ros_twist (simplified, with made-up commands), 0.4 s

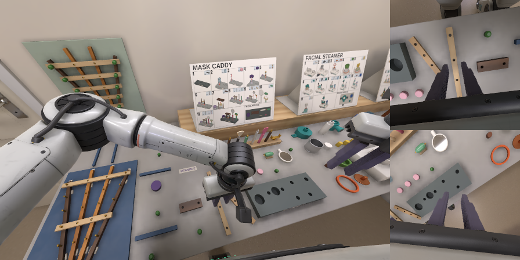R 289 -461 197, 1 0 -100, -62 -79 0, 30. L 286 -117 53, 0 0 -100, -11 99 0, 30. Base. Head -7 45. Camera 151 -10 546, 70 -9 -71, -13 -99 0

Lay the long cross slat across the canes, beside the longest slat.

right_twist: {linear: {x: 0.000, y: 0.000, z: 0.000}, angular: {x: 0.00, y: 0.00, z: 0.00}}
right_gripper: {position: 0.030}
left_twist: {linear: {x: 0.004, y: -0.001, z: -0.094}, angular: {x: 0.00, y: 0.00, z: 0.00}}
left_gripper: {position: 0.030}
cmd_vel: {linear: {x: 0.000, y: 0.000}, angular: {z: 0.000}}
head: {pan: 0.00, tilt: 0.00}
